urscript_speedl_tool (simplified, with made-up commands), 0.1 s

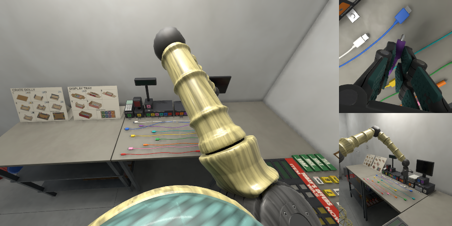R 300 652 687, 3 100 4, 65 1 -76, 12. Base. Head -27 42. Camera 762, 0 67 74, 100 0 0

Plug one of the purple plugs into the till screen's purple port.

speedl(in_tool([0.125, 0.022, -0.086, 0.09, 0.01, -1.22]), a=5)
rq_move(254)
set_base([0.000, 0.000, 0.00])
set_head([0.00, 0.00])
